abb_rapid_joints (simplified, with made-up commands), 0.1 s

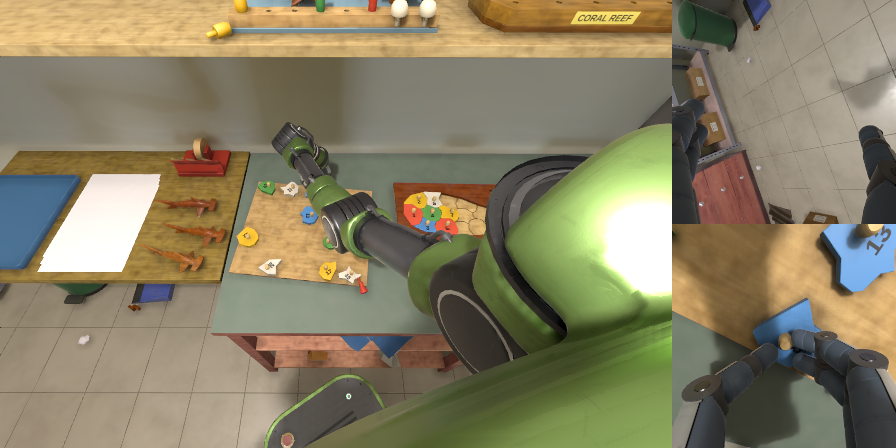R joints 5 43 45 -40 -87 -91, 701 -341 44, -1 0 -100, 4 100 0, 11, tips 0 -14 146, 12 15 147, -12 15 147. L joints 85 -12 113 0 -108 -64, 189 526 2, 59 14 -80, -72 -36 -60, 126, tips 0 75 145, 12 -74 147, -12 -74 147. Torso joints 625. Base. Head -32 56. Camera 94 -37 819, 47 -30 -83, -53 -85 0
T_ROB_R: MoveAbsJ [4.6,43.1,44.7,-40.1,-87.1,-90.5], v10, fine, tool0;
T_ROB_R: g_MoveTo 11.4;
T_ROB_R: Set_thumb [0.0,-13.7,145.9];
T_ROB_R: Set_index [11.5,14.8,146.5];
T_ROB_R: Set_middle [-11.5,14.7,146.7];
T_ROB_L: MoveAbsJ [85.2,-12.2,113.4,0.1,-108.4,-63.8], v10, fine, tool0;
T_ROB_L: g_MoveTo 126.1;
T_ROB_L: Set_thumb [0.0,75.2,145.4];
T_ROB_L: Set_index [11.5,-74.1,146.5];
T_ROB_L: Set_middle [-11.5,-74.1,146.5];
Set_torso [625.1];
Set_base [0.0,0.0,0.0];
Set_head [-31.9,56.0];

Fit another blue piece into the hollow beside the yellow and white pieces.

T_ROB_R: MoveAbsJ [4.6,43.4,43.3,-40.1,-86.1,-89.7], v60, fine, tool0;
T_ROB_R: g_MoveTo 1.8;
T_ROB_R: Set_thumb [0.0,-7.7,145.9];
T_ROB_R: Set_index [11.5,9.8,146.5];
T_ROB_R: Set_middle [-11.5,9.7,146.7];
Set_base [0.0,0.1,0.0];
